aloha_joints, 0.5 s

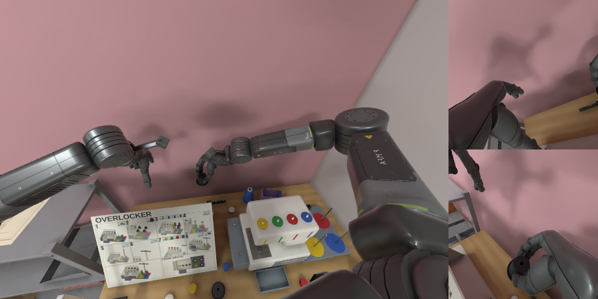R joints 96 45 -116 108 -118 27 -104, 481 -77 298, -12 46 -88, 97 24 0, 29, tips 15 23 124, 23 66 125, 6 68 125, -10 43 56, -22 42 51. L joints 82 36 -76 112 52 -90 71, 489 102 385, 0 0 -100, -100 0 0, 96, tips 15 12 123, 23 -106 124, 6 -106 125, -10 -40 66, -21 -39 59. Torso joints 397. Base. Camera 73 -28 779, 72 -26 -64, -33 -94 0
[1.432, 0.622, -1.327, 1.947, 0.904, -1.569, 1.246, 1.00, 0.015, 0.012, 0.123, 0.023, -0.106, 0.124, 0.006, -0.106, 0.125, -0.010, -0.040, 0.066, -0.021, -0.039, 0.059, 1.680, 0.789, -2.016, 1.881, -2.058, 0.472, -1.808, 0.30, 0.015, 0.023, 0.124, 0.023, 0.066, 0.125, 0.006, 0.068, 0.125, -0.010, 0.043, 0.056, -0.022, 0.042, 0.051, 0.397, 0.000, 0.000, 0.000]

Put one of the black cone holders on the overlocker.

[1.432, 0.623, -1.327, 1.949, 0.903, -1.570, 1.247, 1.00, 0.015, 0.012, 0.123, 0.023, -0.106, 0.124, 0.005, -0.106, 0.125, -0.010, -0.041, 0.066, -0.021, -0.039, 0.059, 1.680, 0.790, -2.015, 1.882, -2.060, 0.473, -1.806, 0.15, 0.016, 0.038, 0.121, 0.023, 0.061, 0.123, 0.006, 0.060, 0.122, -0.011, 0.043, 0.055, -0.021, 0.041, 0.051, 0.397, -0.003, -0.019, -0.281]
